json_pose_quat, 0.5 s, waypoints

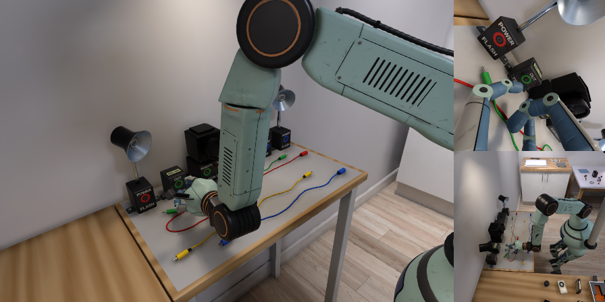R 552 228 71, 97 -5 -23, 8 -86 51, 29, tips 0 -21 140, -18 -10 95, -23 14 146. Base. Camera -32 488 494, 73 -51 -46, -60 -80 -6
{"arm": {"position": [0.552, 0.228, 0.071], "rotation": [0.182, 0.759, 0.193, 0.594], "gripper": 0.029, "thumb": [0.000, -0.021, 0.140], "index": [-0.018, -0.010, 0.095], "middle": [-0.023, 0.014, 0.146]}, "base": [0.000, 0.000, 0.000]}

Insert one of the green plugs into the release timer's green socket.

{"arm": {"position": [0.543, 0.229, 0.084], "rotation": [0.151, 0.748, 0.217, 0.609], "middle": [-0.024, 0.014, 0.147]}}
